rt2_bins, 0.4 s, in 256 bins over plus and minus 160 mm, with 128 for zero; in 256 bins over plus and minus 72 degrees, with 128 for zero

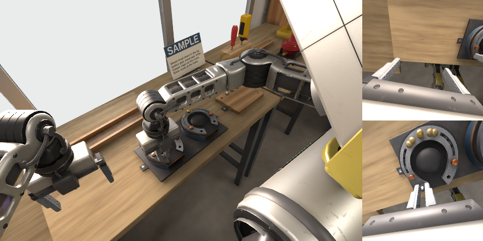R 397 126 72, 0 0 -100, 0 -100 0, 13. L 361 343 167, 0 0 -100, -3 -100 0, 110. Base. Camera 62 246 582, 60 -35 -72, -56 -83 -6

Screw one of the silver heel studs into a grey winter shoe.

0 128 128 128 128 128 49 255 128 128 128 128 128 128 0 128 128 128
